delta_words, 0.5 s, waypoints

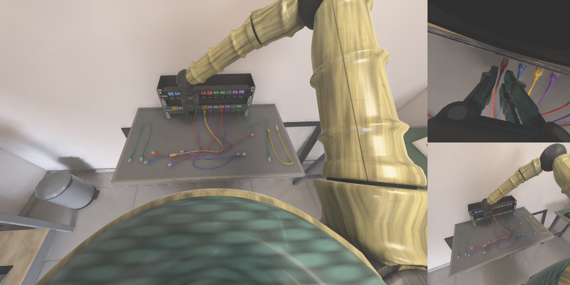R -117 589 613, -1 99 11, 100 1 5, 16. Base. Head -3 54. Camera 673, 0 81 59, 100 0 0

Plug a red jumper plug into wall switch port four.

R away 5 close 16 B500500500
